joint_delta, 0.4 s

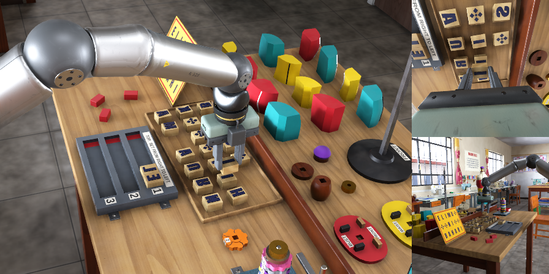R joints 14 49 29 76 -26 60 -72, 673 37 860, 4 0 -100, 100 2 4, 35. Torso joints 447. Base. Camera 277 -789 1643, 30 73 -62, 94 -34 5

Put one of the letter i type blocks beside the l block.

R476384504718503380604491 B500500500
